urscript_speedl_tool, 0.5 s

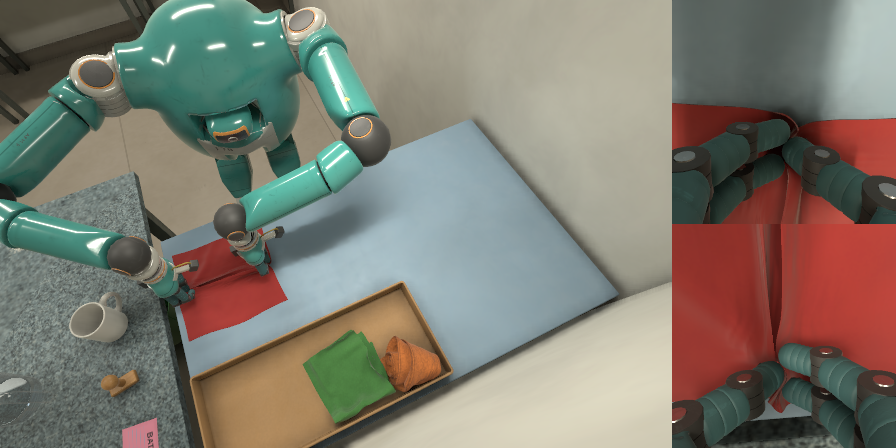R -419 815 230, 1 100 -2, 38 -2 -93, 0, tips 0 -9 145, 12 5 147, -12 6 147. L -231 816 303, 1 100 1, 38 0 -92, 0, tips 0 8 146, 12 -5 146, -12 -7 146. Base. Camera 833, -5 89 45, 100 5 0

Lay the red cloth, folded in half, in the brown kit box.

speedl(in_tool([0.002, 0.001, -0.044, 0.00, 0.00, 0.00]), a=5) # right
rq_move(255) # right
set_thumb([0.000, 0.002, -0.001]) # right
set_index([0.000, -0.002, -0.001]) # right
set_middle([0.000, 0.000, 0.000]) # right
speedl(in_tool([0.000, 0.000, -0.044, -0.01, -0.01, 0.00]), a=5) # left
rq_move(254) # left
set_thumb([0.000, -0.005, -0.003]) # left
set_index([0.000, 0.004, -0.001]) # left
set_middle([0.000, 0.004, -0.002]) # left
set_base([0.000, 0.000, 0.000])
